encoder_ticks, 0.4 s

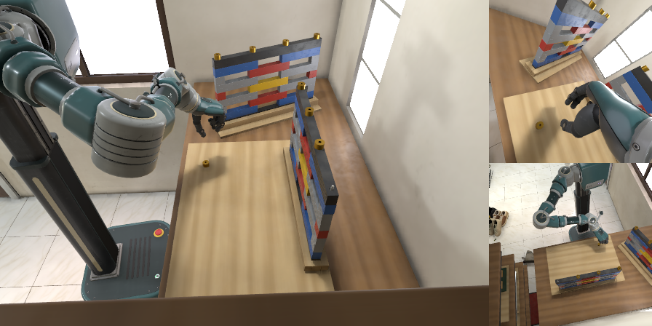R joints 82 48 -110 129 32 -56 70, 426 -38 159, 1 0 -100, 85 52 1, 30, tips 15 24 124, 24 69 126, 6 69 125, -10 41 66, -22 39 60. Torso joints 769. Base. Camera 417 -797 743, 11 71 -70, 99 -17 -2
2985,2594,795,3521,2417,1411,2843,30,15,24,124,24,69,126,6,69,125,-10,41,66,-22,39,60,769,0,0,2048

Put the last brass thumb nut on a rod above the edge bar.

2874,2585,755,3471,2276,1483,2839,30,15,24,124,24,69,126,6,69,125,-10,40,66,-21,39,60,769,0,0,2048
